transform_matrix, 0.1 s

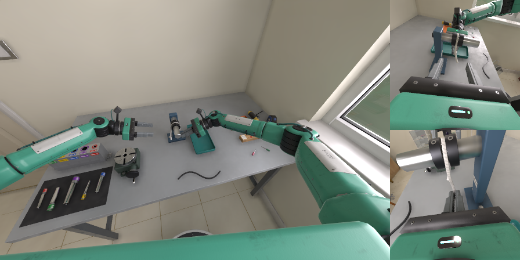R 643 27 85, -17 91 -38, 98 18 0, 4. L 614 184 166, 18 -93 -33, -98 -19 0, 58. Camera 137 -5 630, 70 -5 -71, -7 -100 0
right matrix: -0.065 0.983 -0.172 0.643 0.373 0.184 0.909 0.027 0.925 -0.005 -0.379 0.085; gripper: 0.004
left matrix: 0.066 -0.981 0.182 0.614 -0.325 -0.194 -0.926 0.184 0.943 0.002 -0.332 0.166; gripper: 0.058

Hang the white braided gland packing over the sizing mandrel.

right matrix: -0.065 0.983 -0.172 0.643 0.373 0.184 0.909 0.028 0.926 -0.005 -0.379 0.087; gripper: 0.000
left matrix: 0.066 -0.981 0.182 0.614 -0.326 -0.194 -0.925 0.184 0.943 0.001 -0.332 0.166
